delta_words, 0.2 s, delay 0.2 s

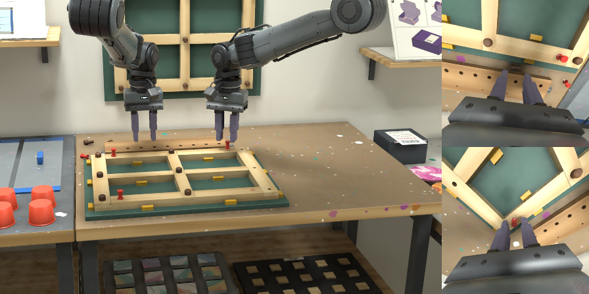R 23 540 1614, 0 100 0, -95 0 31, 26. L -189 545 1628, 1 100 0, -98 1 -20, 34. Base. Camera 608, 1 33 94, 100 -2 0

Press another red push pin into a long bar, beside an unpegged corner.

R left 14 down 12 away 5 tipaway 0 L right 0
